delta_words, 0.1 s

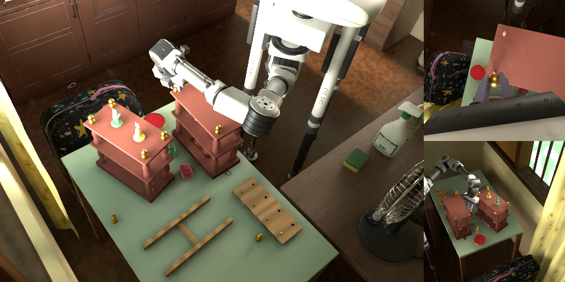R -76 981 1007, 15 94 32, 90 0 -43, 20. Base. Camera 1276, 4 79 61, 100 -5 0

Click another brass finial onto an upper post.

R right 2 down 2 away 5 close 20 B500500500
